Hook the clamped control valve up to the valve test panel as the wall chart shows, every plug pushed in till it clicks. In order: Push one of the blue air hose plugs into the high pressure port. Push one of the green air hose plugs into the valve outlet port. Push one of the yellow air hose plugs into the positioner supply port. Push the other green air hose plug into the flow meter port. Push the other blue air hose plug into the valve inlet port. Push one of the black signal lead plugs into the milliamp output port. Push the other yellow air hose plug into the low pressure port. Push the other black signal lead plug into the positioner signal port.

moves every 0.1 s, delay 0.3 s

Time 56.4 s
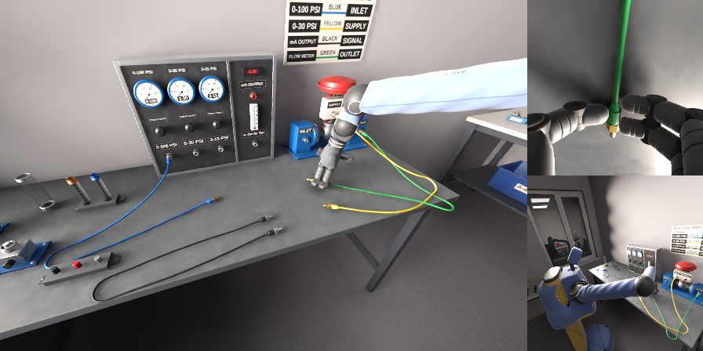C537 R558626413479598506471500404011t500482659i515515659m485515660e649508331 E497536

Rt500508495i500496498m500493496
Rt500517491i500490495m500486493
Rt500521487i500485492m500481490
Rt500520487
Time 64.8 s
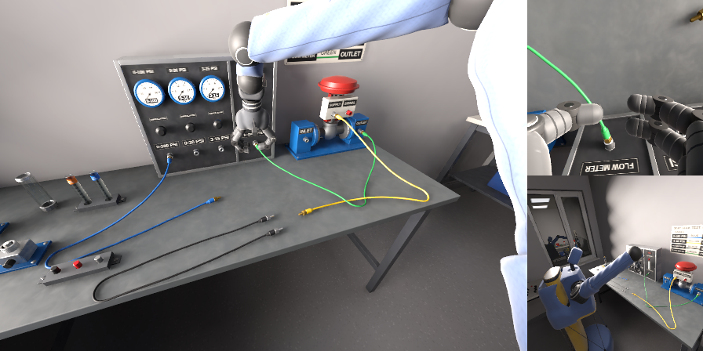C537 R492589414501597525400502498026t500475658i515523660m485523660e587479349 E497536

R470501476499518501500e465495500
R471502476499518501500e462491496
R471502476500518500500e461492495
R470502476500518500500e461494495
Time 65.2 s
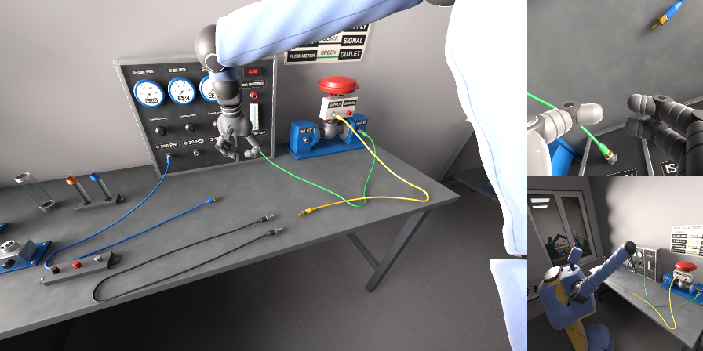C537 R479590403508597523404501529026t500475658i515523660m485523660e568472347 E497536

R470502476499518501500e461492493
R472504477499519501500e464497495
R473506478500519501500
R475513480500518500500
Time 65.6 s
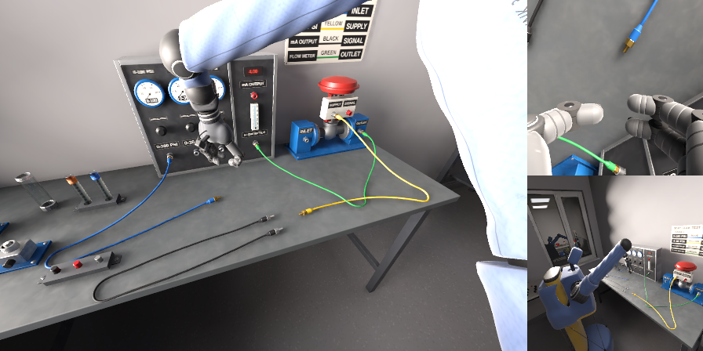C537 R468591394513597520414501550026t500475658i515523660m485523660e555469345 E497536

R478521482500518500500
R483527486499516500500
R491528493500511500500e487523513
R497522497500507500500e493516509
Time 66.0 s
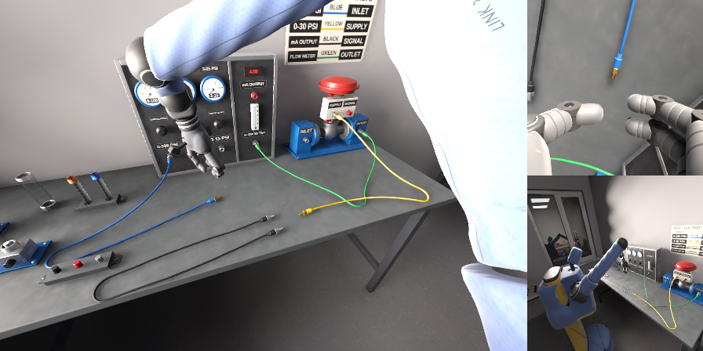C537 R457595386517597516431500572026t500475658i515523660m485523660e542470344 E497536

R500510498
R500501499
hold
hold
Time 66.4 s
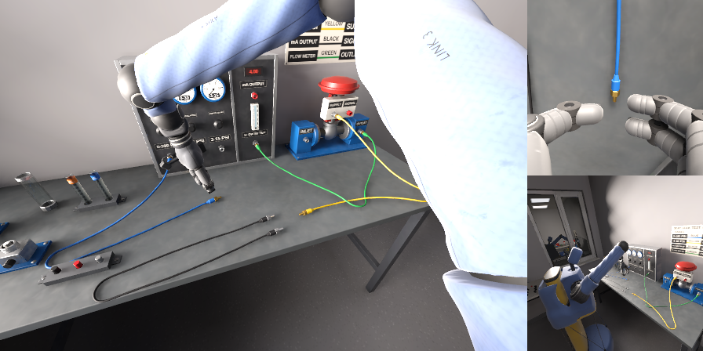C537 R453607381520597512446501584026t500475658i515523660m485523660e535479349 E497536

R500509500
R500519500500499501500
R500526499
R500527500501499500500e497516509
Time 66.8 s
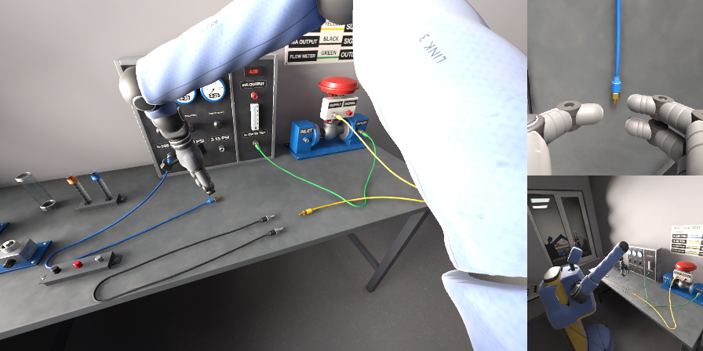C537 R453607382519597512446500584026t500475658i515523660m485523660e535480350 E497536

R500525499501499500500e495515507
R500521498e497514507
R499515498
R499510499
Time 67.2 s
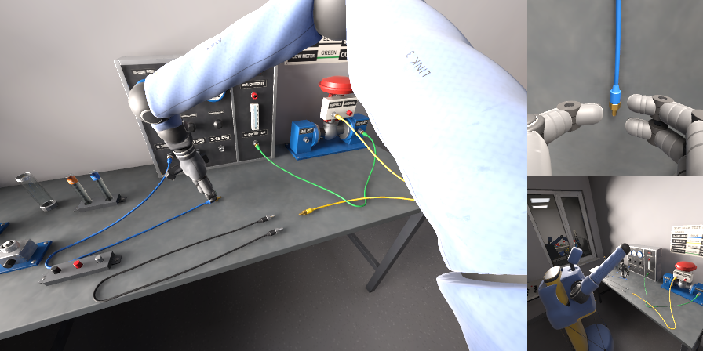C537 R453618382519597513444500583026t500475658i515523660m485523660e534486353 E497536

R499507499
R500505499
R500502499
hold
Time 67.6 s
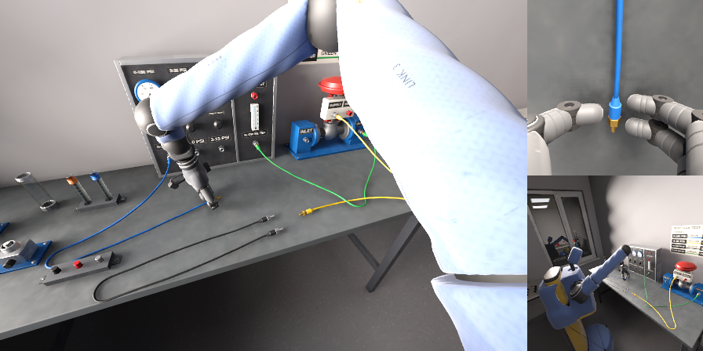C537 R453625382518597513444500583026t500475658i515523660m485523660e533490355 E497536

Rt500504500i500497501m500496500
Rt500505500i500496501m500495500
R500501499i500496501m500495500
Rt500503500i500496501m500495500
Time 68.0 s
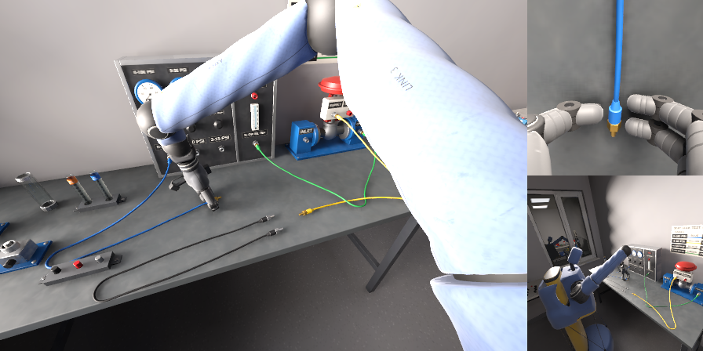C537 R453626382518597513444499583026t500475658i515523659m485523660e534490355 E497536

Rt500503500i500496501m500495500
Rt500503500i500496501m500495500
Rt500503500i500496501m500495500
Rt500504500i500497501m500499500
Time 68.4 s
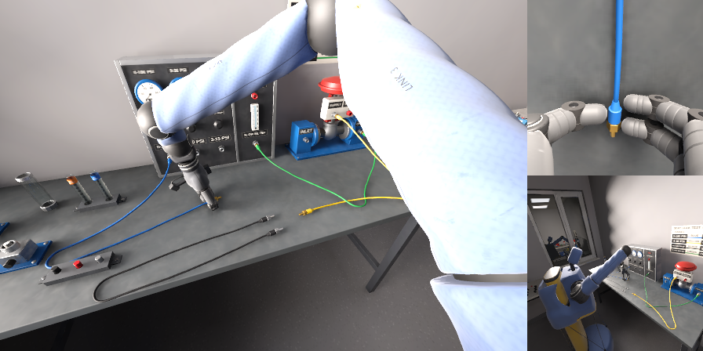C537 R453626382518598513444499583015t500480658i515517659m485517660e534491355 E497536

Rt500499500i500497501m500501500
Rt500503498i500499500m500497498
Rt500511494i500493497m500489495
Rt500518489i500487493m500483491
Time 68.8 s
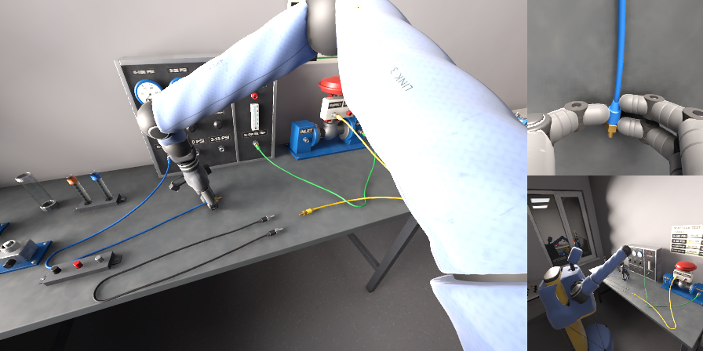C537 R453626382518598513444499583009t500483659i515513659m485514661e534491355 E497536

Rt500520487i500485492m500482490
Rt500520487i500485492m500481489
hold
hold
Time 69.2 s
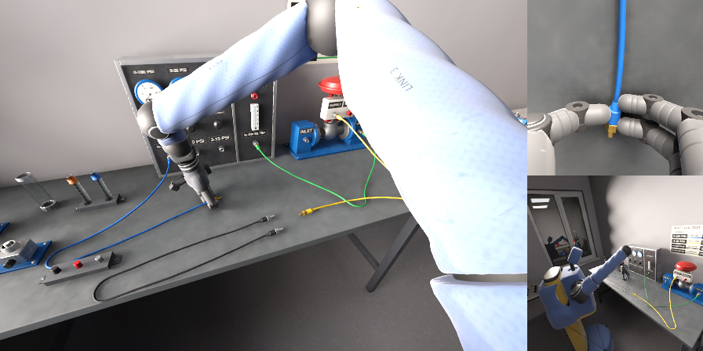C537 R453626382518598513444499583006t500484658i515512658m485514660e534491355 E497536

R500482499500496500500i500485492
R503465500500492500500e510476489
R515456505500487500500t500519488i500486493m500482490e523468486
R528458510500484500500t500516490i500489495m500484492e535470488
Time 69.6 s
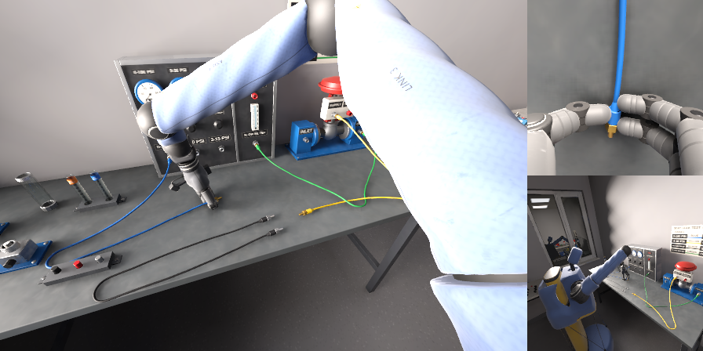C537 R454626382518597513444500583006t500484659i515511658m485514660e534489355 E497536

R542469515499483500500t500517489i500488494e546477492
R549482518499484500500t500519487i500486492m500482489e550485495
R552492520499485500500t500521486i500484491m500480488e552492497
R552494520500485499500e551494496
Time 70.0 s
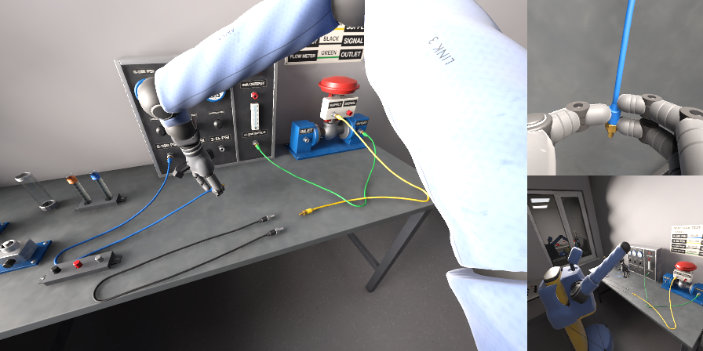C537 R462609386515597517428499570006t500484659i515512659m485513661e549476349 E497536

R553495519500486499500e550496495
R552495519500486499500t500522485i500484491e550497493
R552495519499486500500e550498492
R552495520499486499500e549500491
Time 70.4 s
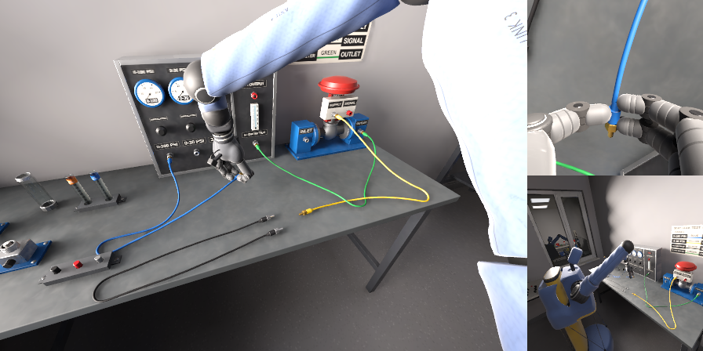C537 R484605394511598518414500551006t500484659i515511659m485513661e570472347 E497536

R552495520500485499500
R552496520500485499500e556516494
R552495520500486500500e556518493
R553496520500486499500e555522493
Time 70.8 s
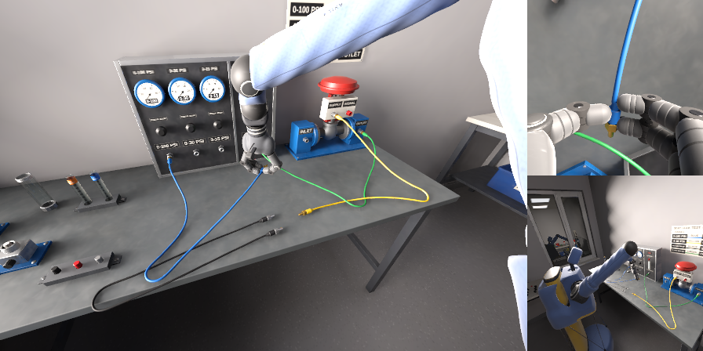C537 R506604403508598519405501532006t500484659i515511659m485513661e591472343 E497536

R552494520500486499500e552523492
R552495520500486499500e548521490
R552495520500486499500e546524489
R551495521500485499500e541523489
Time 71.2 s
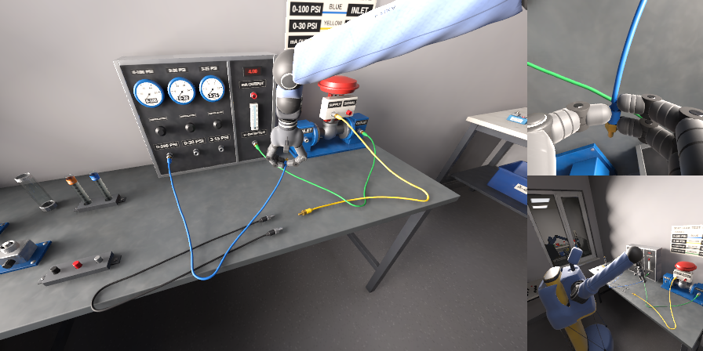C537 R529602412503598520401501511006t500484659i515511659m485513661e615480339 E497536

R548497527500484499500e530517491
R541499534501483499500e520519498
R526504542501483499500e506525511
R511509548500484499500
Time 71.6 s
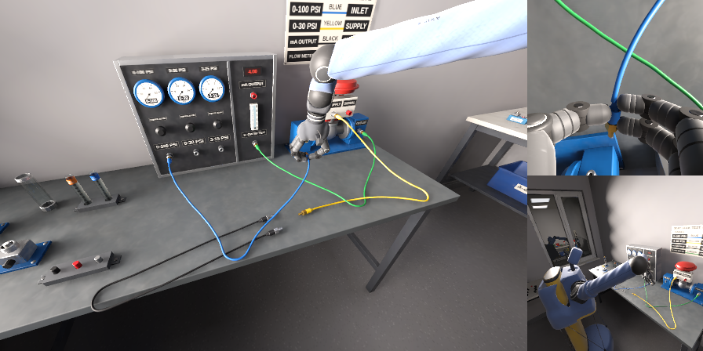C537 R548601420499598520400501492006t500484659i515511659m485513661e629487335 E497536

R498509543501488499500
R492507533501492499500
R492502517
R496499504502498500500
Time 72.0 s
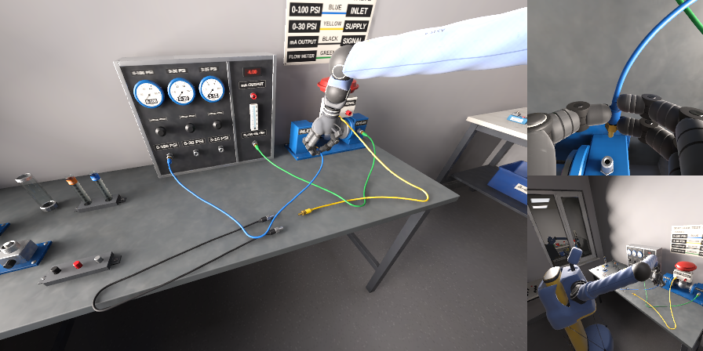C537 R560604440495598518406501465006t500484659i515511659m485513661e629496340 E497536

R498497498502499500500t500521486m500481488
Rt500517489i500487493m500483491
Rt500516490i500488494m500484492
hold
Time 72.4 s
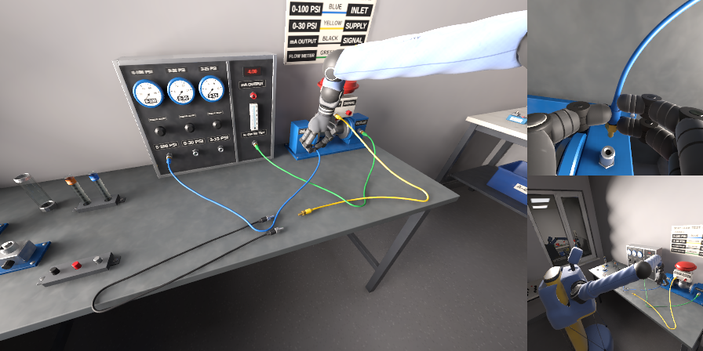C537 R559606447494598519408502460006t500484659i515511659m485513661e627497342 E497536

hold
R498498499
hold
hold
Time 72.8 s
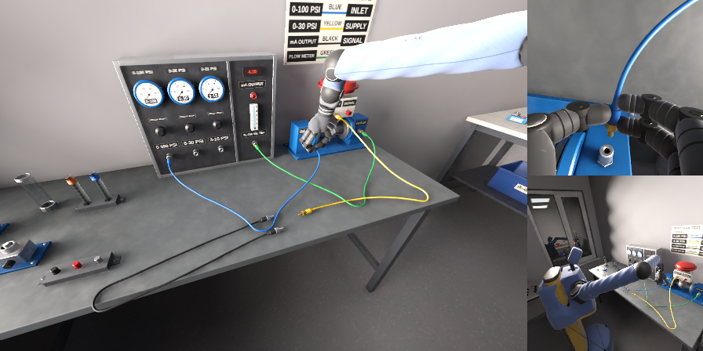C537 R558606447494598519408502460006t500484659i515511660m485513662e626497342 E497536

hold
R499499500
R498498502499500500500
R498498504
R497498504
R498498504
R498497504
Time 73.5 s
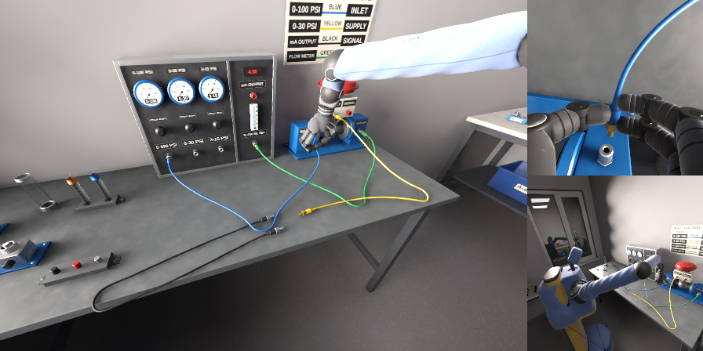C537 R558606448494598518408502460006t500484659i515511660m485513662e624497344 E497536

R498498504499501500500
R497498504
R497498504
R498498504500500499500m500484491
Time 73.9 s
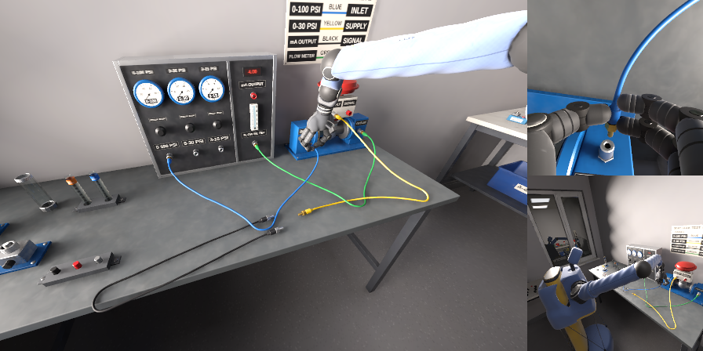C537 R557605450494598518408501460006t500484659i515511660m485513662e623497345 E497536

R498498504e490500505
R497498504
R497498504
R498498504
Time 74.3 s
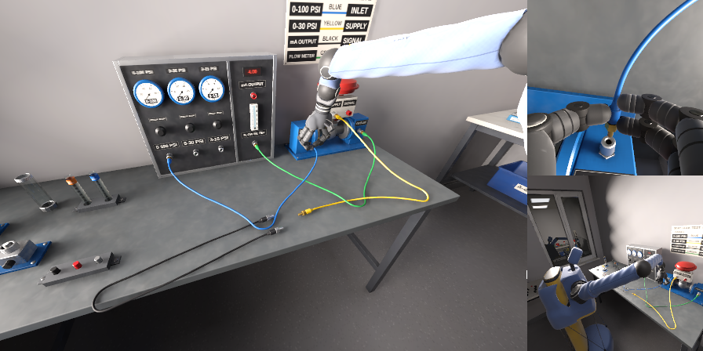C537 R557605452494598517408501461006t500484659i515511660m485513662e621497346 E497536

R498498504
R497498505
R497498505t500518489i500487493
R497498506t500520487i500485491m500482489
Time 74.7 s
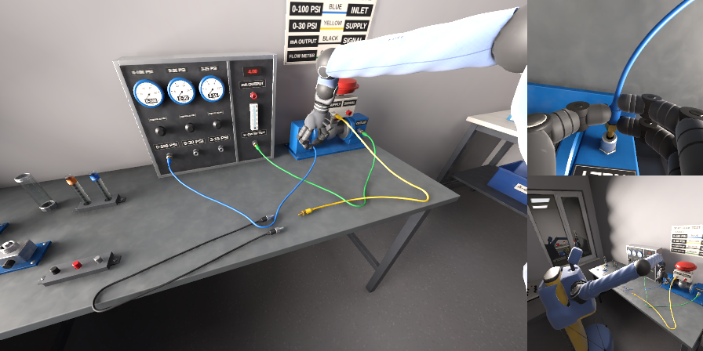C537 R556605454495598517408502461006t500484659i515511660m485513662e617497347 E497536

R497498506t500522486i500483491m500480488
R497498506t500522485i500483490
R496498507m500479487
R496498508i500483489
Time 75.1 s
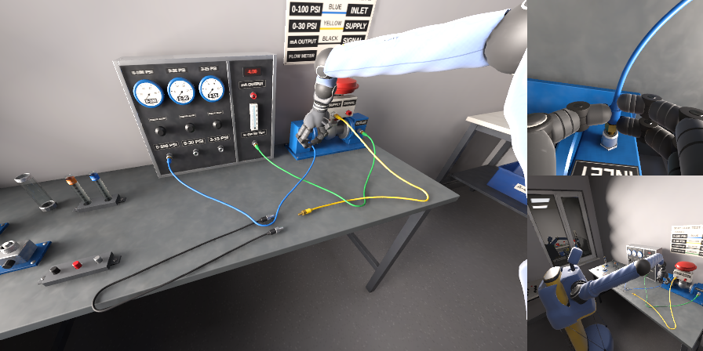C537 R555605456495598517408502461005t500484659i515511660m485513662e615497349 E497536

R496498507
R496498507
R496498508
R499498499
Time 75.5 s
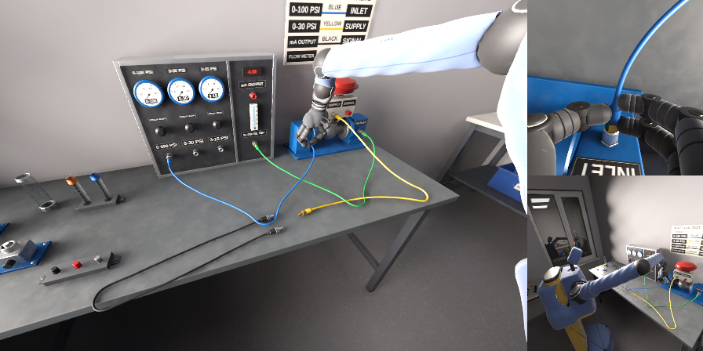C537 R555605458495598517408502461005t500484659i515511660m485513662e614498350 E497536

hold
hold
hold
hold
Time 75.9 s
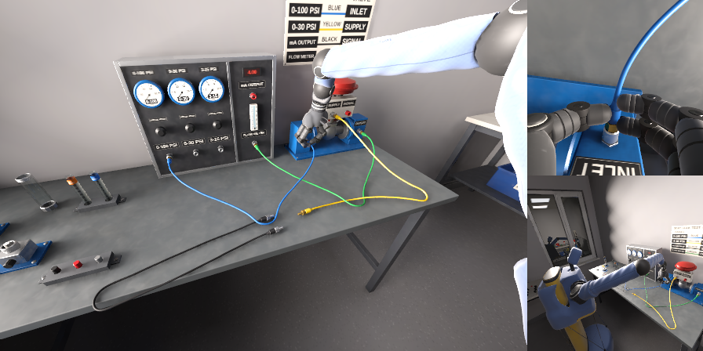C537 R555605459495598517408502461005t500484660i515511660m485513662e614498350 E497536

hold
Rt500521486i500485491m500481488
R498497499t500510492i500495495m500492493
Rt500497498i500507499m500505497
Rt500491500i500512500m500511498
Rt500490500i500512501m500511499
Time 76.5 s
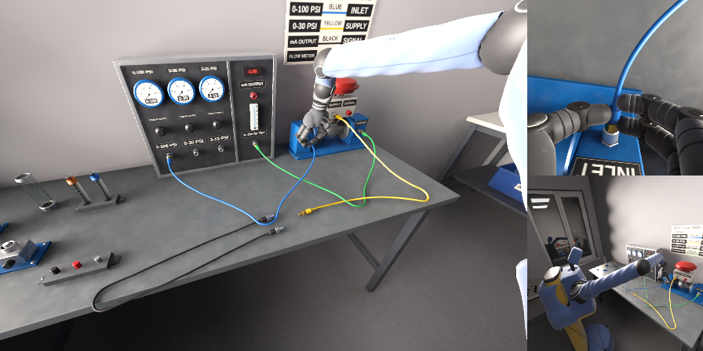C537 R555605458495598517408502461005t500484659i515511660m485513662e615498349 E497536

R499498498
Rt500497500i500503501m500503501
hold
R500498498t500501500i500499500
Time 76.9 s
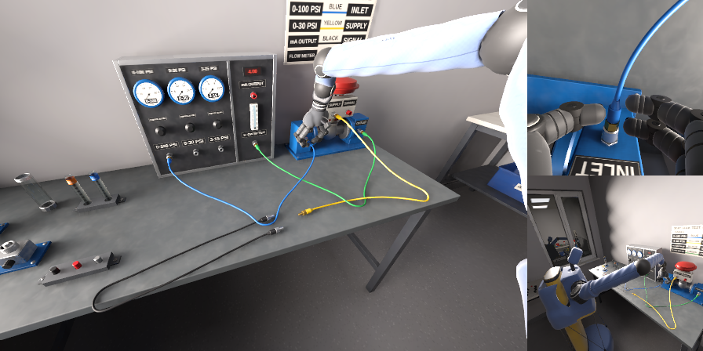C537 R555605458495598517408502461024t500476659i515522660m485522660e615498349 E497536

Rm500499500
R500498498
hold
hold
R503486489
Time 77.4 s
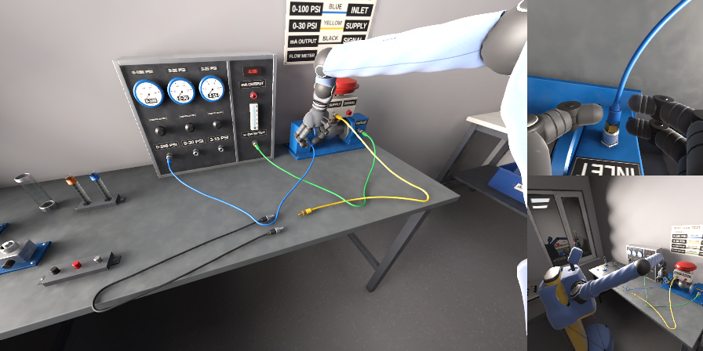C537 R555605457495598517408502461026t500475658i515524660m485524660e615498349 E497536

R506474478500502500500
R510467465500506500500
R509470457499509500500e526485477
R501479454499514500500e523488479
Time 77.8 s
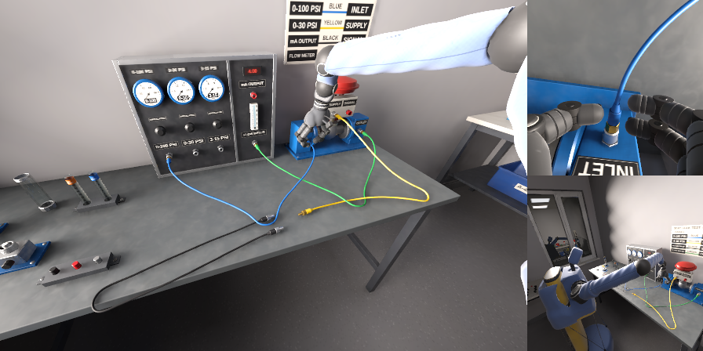C537 R557600453495598518407502462026t500475658i515523660m485523660e620495345 E497536

R490487454499517500500e516494486
R480494455499519500500e508496492
R474497456499519500500e501496497
R469499457499519500500e495497501
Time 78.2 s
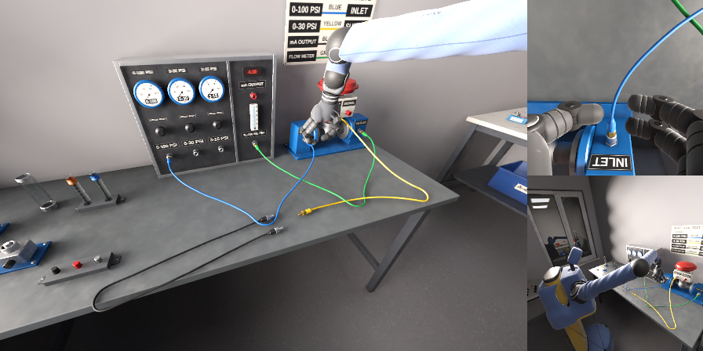C537 R558591435498598519402501480026t500475658i515523660m485523660e630489336 E497536

R467500459500519500500e487488501
R467500459500519500500e481480500
R467500459499518500500e481484502
R467501459499518501500e480489504
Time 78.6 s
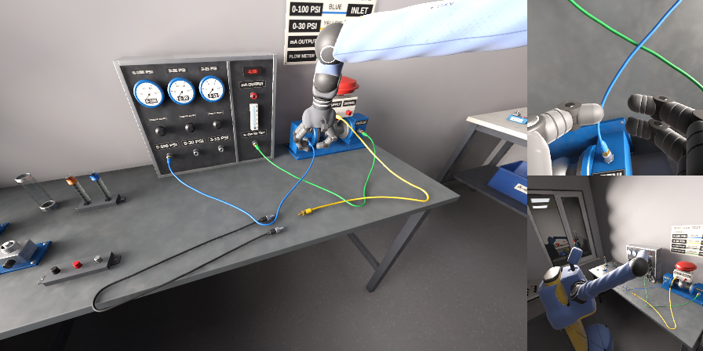C537 R548590419502598520400501505026t500475658i515523660m485523660e630487335 E497536

R467502460499519501500e474480501
R467500459500519500500e471479501
R467499459500518500500e473487505
R467501459500518500500e470484503
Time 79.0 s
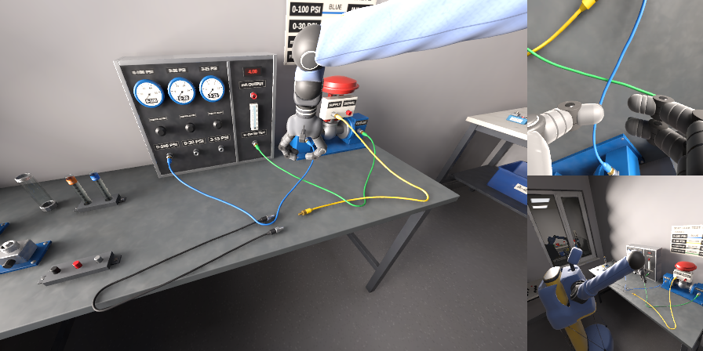C537 R533592400508598519407500536026t500475658i515523660m485523660e618476334 E497536

R468500460499519500500e464478499
R467501460499519500500e465483502
R468501460500519500500e469493506
R469504462500519500500e471499510
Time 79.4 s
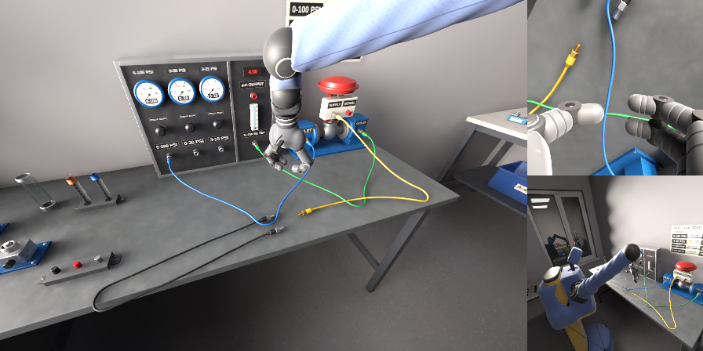C537 R520592383513598517420500560026t500475658i515523660m485523660e604467335 E497536

R471508464500518500500e471503512
R474515469499518500500e471507515
R479523474499518500500e474514518
R487528484499515500500e482519519
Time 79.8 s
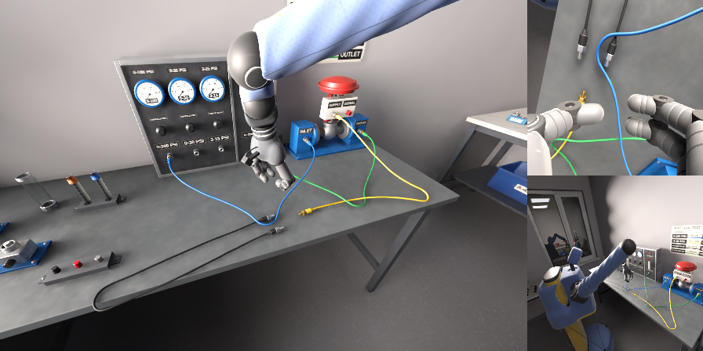C537 R508594367518597514439499579026t500475658i515523660m485523660e590465338 E497536

R494526493500510501500e491520516
R498516498500505501500
hold
hold
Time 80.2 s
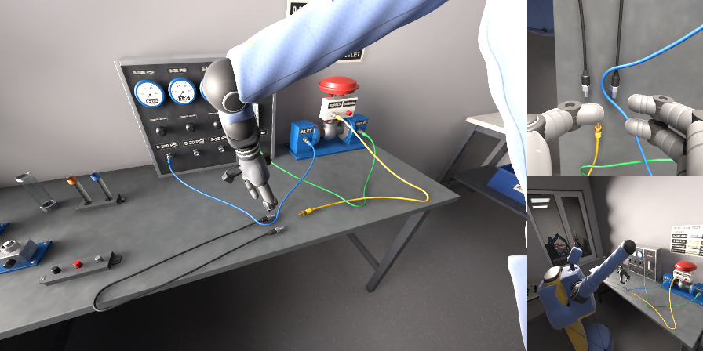C537 R502605360520597510458500591026t500475658i515523660m485523660e581471344 E497536

hold
hold
hold
R499499500
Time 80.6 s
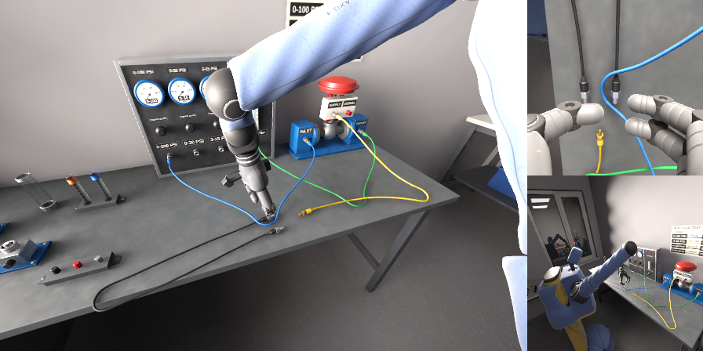C537 R502607360520598509459500591026t500475658i515523660m485523660e581472345 E497536

R498499500
hold
R499499499
hold
hold
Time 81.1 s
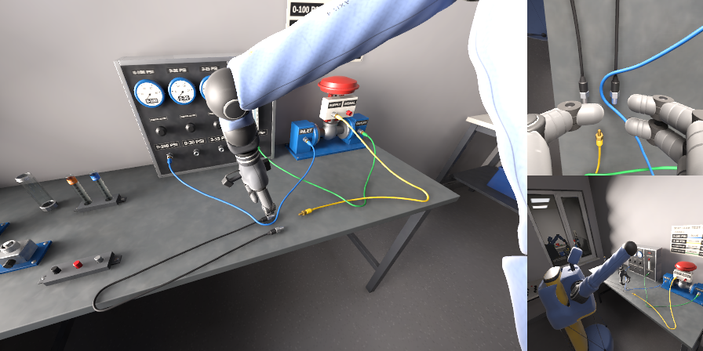C537 R502607360520598509459500591026t500475658i515523660m485523660e581472345 E497536

R488505495500498501500
R476510490499496501500
R468514487499494501500e475510511
R466516486499494502500e474510510
R469520486499494503500
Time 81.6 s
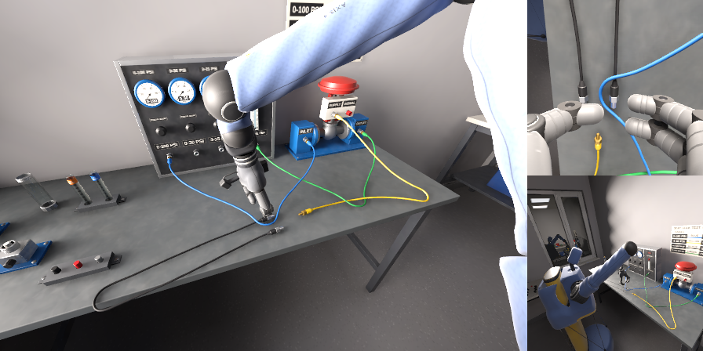C537 R497609359519598509456500590026t500475658i515523660m485523660e577474347 E497536

R473523488499495503500
R482525492499496502500
R491524496
R499517499
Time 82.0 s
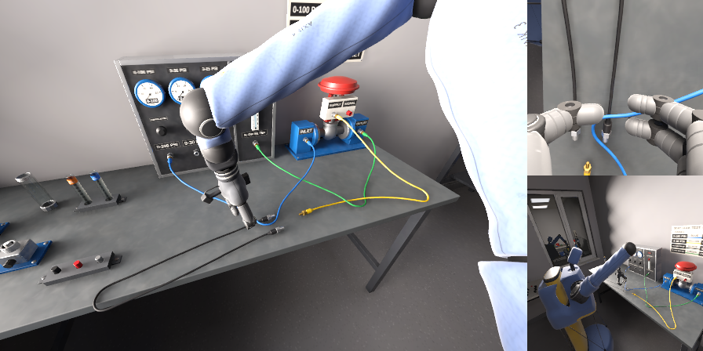C537 R486616354516598509450500586026t500475658i515523660m485523660e568477350 E497536

R503508501
R507502502500501500500e508502501
R510500504500502500500e511500500
R513499506500502500500e515501500
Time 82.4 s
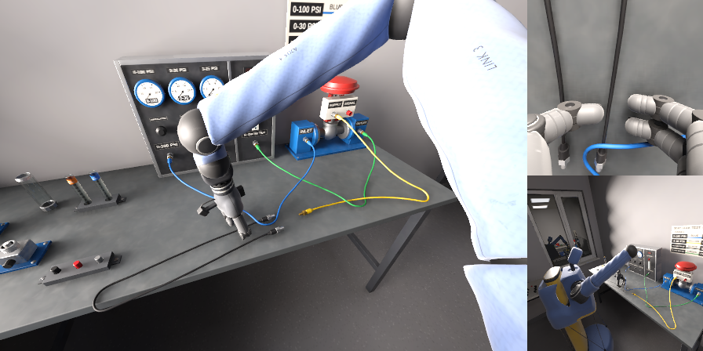C537 R483625353514599509447500585026t500475658i515523660m485523660e564485355 E497536

R516499507500502500500e518502500
R517499507500503500500e519502499
R517499507500503500500
R517499507500503500500
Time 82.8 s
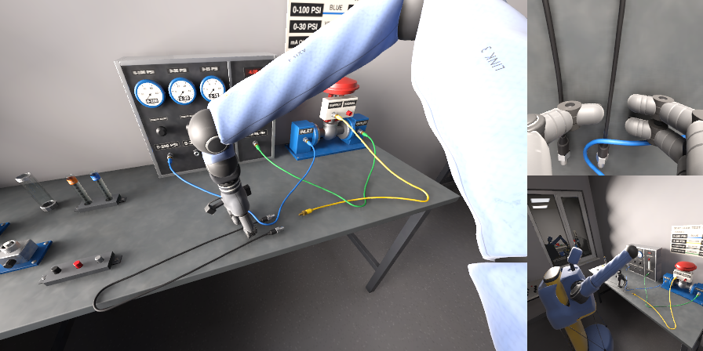C537 R489626356515599508450500586025t500475658i515523660m485523660e569485355 E497536

R517499507500503500500
R516499506
R514499505500502499500
R511499505501503499500
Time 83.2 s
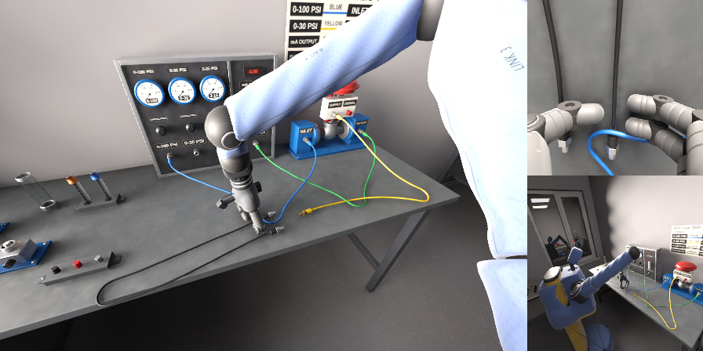C537 R496626359514599507453500588026t500475658i515523660m485524660e577485354 E497536

R509499504m500498499
R505499501500501500500
Rm500496498e503500500
hold
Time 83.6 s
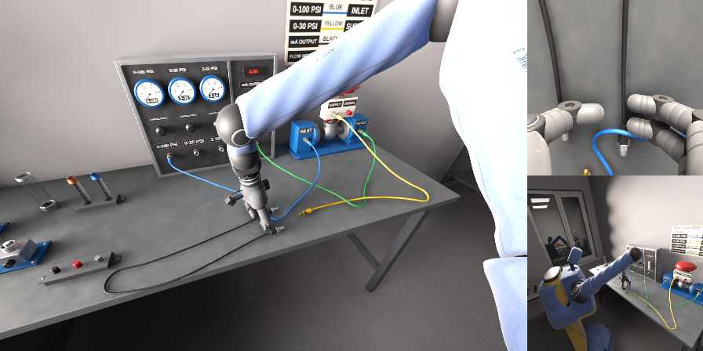C537 R501625361515599508455500590027t500475658i515523660m485526661e582485354 E497536

hold
Rm500496499
R500499499
hold
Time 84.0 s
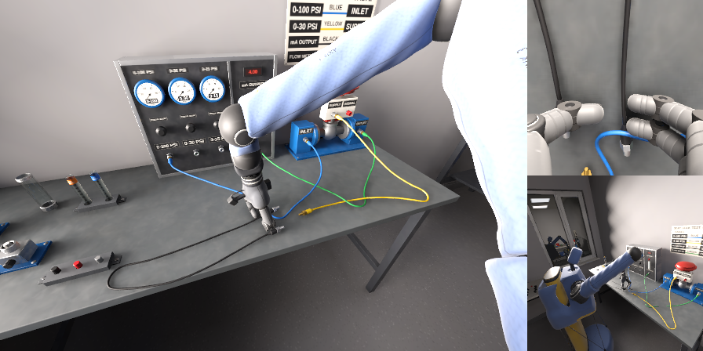C537 R501626361515599507455500589026t500475658i515523660m485525660e582485353 E497536

hold
R493498496500500500500
R486497493500498500500m500496500
R480494491500496500500
R477490490500496500500
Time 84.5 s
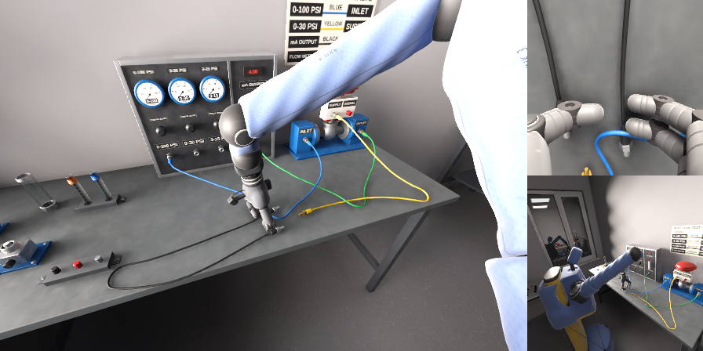C537 R501626361515599507455500589026t500475658i515523660m485524660e582485353 E497536

R481482493500497500500m500501500e488488495
R488475497500497500500m500503500e495484491
R499473503501497500500e506484489
R508478507501497499500e512488491
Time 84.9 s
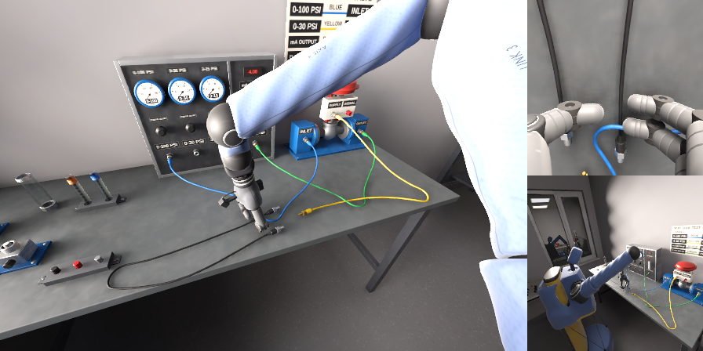C537 R493623358515599508451501587024t500475659i515523660m485520660e574482353 E497536

R516486511501497499500e515493493
R521495514501498498500e516497496
R524498515501498498500e517499496
R523498513502498498500
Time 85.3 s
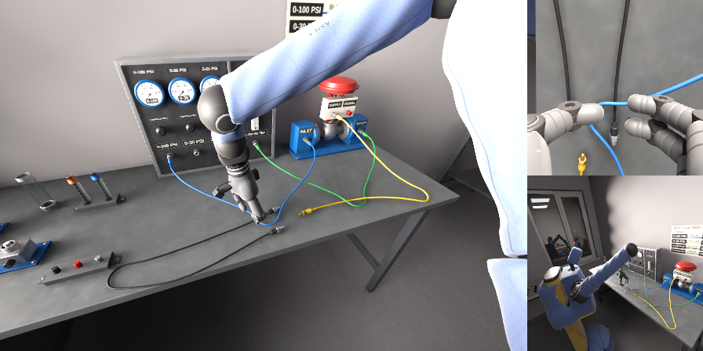C537 R494613360515598510447500585025t500475658i515523660m485523660e578476349 E497536

R519498511502498498500
R514499508
R507499504501499499500
hold
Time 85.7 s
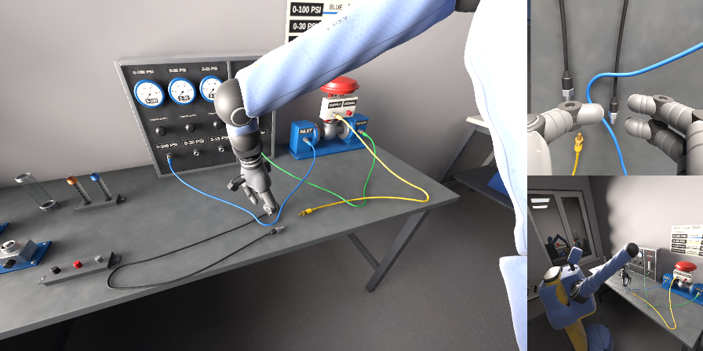C537 R504613366517598512444499583025t500475658i515523660m485523660e585475347 E497536

hold
R499499499
R499501499
R500510499500501499500
